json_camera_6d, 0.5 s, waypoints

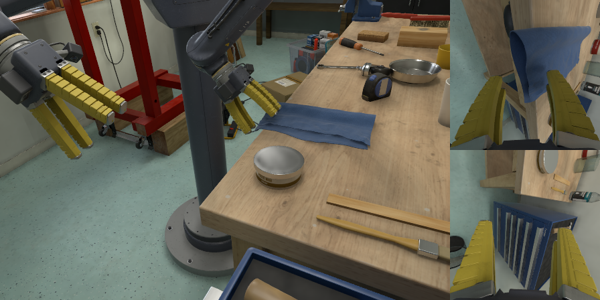R -198 -23 522, 67 70 24, 64 -39 -66, 108. L 103 -79 896, 64 75 13, 61 -40 -69, 80. Camera 429, -7 -83 -55
{"right": {"position": [-0.198, -0.023, 0.522], "rotation": [0.368, -0.601, 0.710, 0.640, -0.390, -0.662], "gripper": 0.108}, "left": {"position": [0.103, -0.079, 0.896], "rotation": [0.466, -0.520, 0.715, 0.606, -0.401, -0.687], "gripper": 0.080}}

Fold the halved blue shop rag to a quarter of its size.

{"right": {"position": [-0.197, -0.023, 0.522], "rotation": [0.367, -0.601, 0.710, 0.640, -0.390, -0.662], "gripper": 0.108}, "left": {"position": [0.134, -0.066, 0.885], "rotation": [0.468, -0.520, 0.715, 0.607, -0.399, -0.688], "gripper": 0.079}}
